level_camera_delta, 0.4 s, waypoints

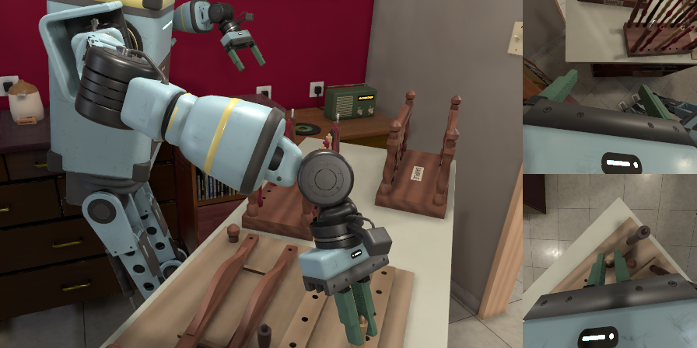R 138 422 430, 26 90 -34, -80 0 -60, 16. L -30 289 1530, 52 76 -38, -59 0 -81, 110. Base. Camera 585, 1 42 91, 100 -2 0

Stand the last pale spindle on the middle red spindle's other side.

R500478502500500500484 L500500500 B500500500
